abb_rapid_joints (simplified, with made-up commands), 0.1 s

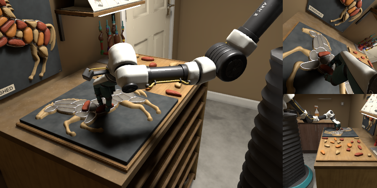R joints 30 7 64 -29 -82 72, 547 -387 51, 1 0 -100, 29 -96 0, 14, tips 16 27 124, 15 67 125, 7 45 63, -10 43 56, -22 42 51. Torso joints 443. Base. Camera 684 308 471, -32 -82 -47, -93 37 -1
MoveAbsJ [30.3,6.8,64.5,-28.9,-82.1,71.5], v10, fine, tool0;
g_MoveTo 14.1;
Set_thumb [15.7,26.8,124.1];
Set_index [15.0,67.2,125.4];
Set_middle [6.7,44.6,62.9];
Set_ring [-10.3,43.2,56.1];
Set_little [-22.1,42.1,50.7];
Set_torso [443.0];
Set_base [0.0,0.0,0.0];

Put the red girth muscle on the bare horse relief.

MoveAbsJ [30.3,6.8,64.6,-28.9,-82.1,71.5], v10, fine, tool0;
g_MoveTo 18.6;
Set_thumb [15.7,23.3,124.1];
Set_index [15.0,69.8,125.3];
Set_middle [6.7,44.6,63.9];
Set_ring [-10.6,42.7,55.9];
Set_little [-21.7,42.1,50.6];
Set_base [0.2,-0.1,0.0];
